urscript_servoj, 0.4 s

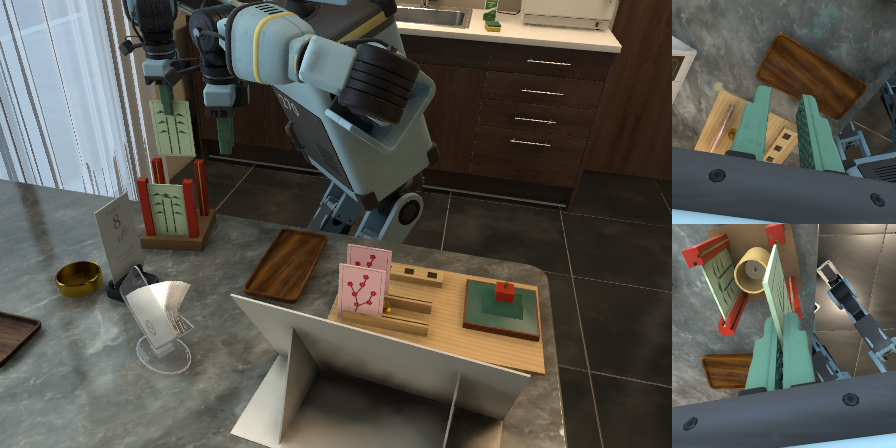R joints 146 30 -103 115 116 -82 113, 397 -97 316, -2 0 -100, -54 -84 1, 2. L joints 152 55 -102 124 117 -94 40, 378 233 356, 0 0 -100, -47 -88 0, 22. Torso joints 422. Base. Camera 687 1150 783, -44 -72 -53, -87 50 3
servoj([2.5495, 0.5283, -1.8032, 2.0153, 2.0317, -1.4300, 1.9728]) # right
rq_move(250) # right
servoj([2.6473, 0.9557, -1.7779, 2.1590, 2.0479, -1.6339, 0.6938]) # left
rq_move(204) # left
set_torso([0.422])
set_base([0.000, 0.000, 0.0000])

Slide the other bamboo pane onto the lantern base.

servoj([2.5373, 0.5390, -1.8121, 2.0344, 2.0129, -1.4180, 1.9788]) # right
rq_move(255) # right
servoj([2.6459, 0.9524, -1.7778, 2.1565, 2.0483, -1.6343, 0.6951]) # left
set_base([0.000, 0.000, 0.0003])
